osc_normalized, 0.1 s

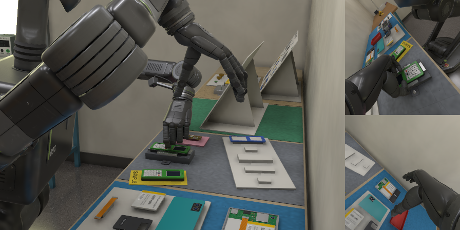R 431 -70 293, 0 0 -100, 100 0 0, 96, tips 15 -12 123, 21 106 124, 4 106 125, -13 107 122, -28 104 102. L 341 281 34, 0 -1 -100, 21 98 -1, 17, tips 17 -23 107, 17 -67 108, 6 -43 74, -10 -41 66, -21 -39 59. Base. Camera 409 -869 500, -6 95 -30, 100 6 2

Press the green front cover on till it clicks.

[0.000, 0.000, 0.000, 0.000, 0.000, 0.000, -1.00, 0.000, 0.000, 0.000, 0.000, 0.000, 0.000, 0.000, 0.000, 0.000, 0.000, 0.000, 0.000, 0.000, 0.000, 0.000, 0.000, -0.001, -0.010, 0.000, 0.000, 0.000, 0.72, 0.000, 0.000, 0.000, 0.001, 0.013, -0.009, 0.000, 0.000, -0.013, 0.000, -0.003, -0.013, -0.001, -0.001, -0.010, 0.000, 0.000, 0.000]
